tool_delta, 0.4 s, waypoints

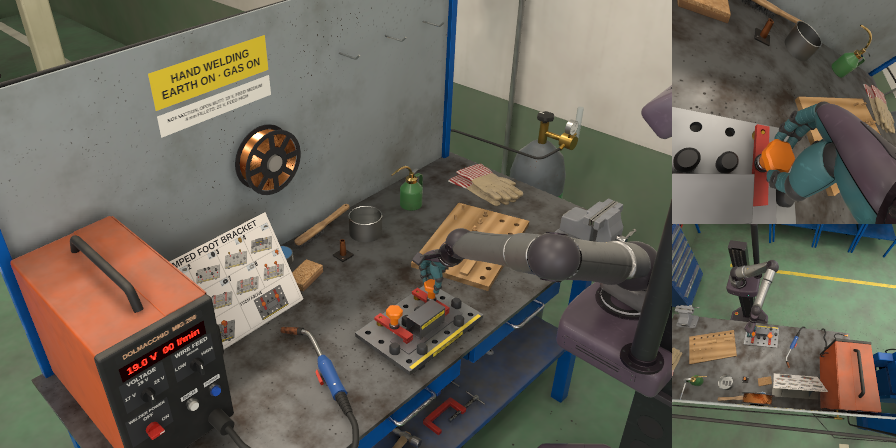R 210 1225 1471, -1 100 -2, -32 1 95, 34, tips 15 22 124, 25 70 125, 6 70 125, -11 43 56, -22 42 51. Base. Camera 1332, -3 57 82, 100 5 0

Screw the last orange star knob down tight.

R500501500499499597485t502535487i498484496m500486496r500500500l500500500 B500500500
